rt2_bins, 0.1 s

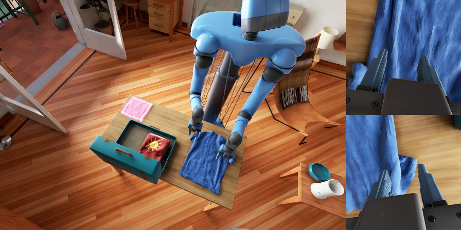R 387 -167 108, 21 4 -98, -16 -98 -7, 45. L 538 50 116, 32 -11 -94, -19 -98 5, 50. Base. Camera 998 -238 1310, -52 -8 -85, -22 97 4

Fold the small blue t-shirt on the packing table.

0 125 127 129 128 127 118 141 139 114 130 126 122 126 134 128 128 128
